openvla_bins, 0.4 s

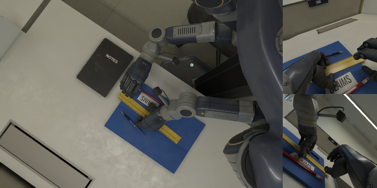R -36 -7 891, -41 67 62, -28 55 -78, 23, tips 15 28 124, 21 65 125, 4 66 126, -12 67 122, -28 69 109. L 7 82 935, -32 -17 93, 62 -78 7, 19, tips 17 -21 106, 18 -66 108, 6 -44 74, -10 -40 66, -22 -39 60. Camera 943, 0 -9 -100

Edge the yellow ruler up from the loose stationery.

128 128 128 128 128 128 60 128 128 128 128 128 128 128 128 128 128 128 128 128 128 128 128 128 128 128 128 128 8 129 124 128 129 131 126 128 128 125 128 128 124 129 128 125
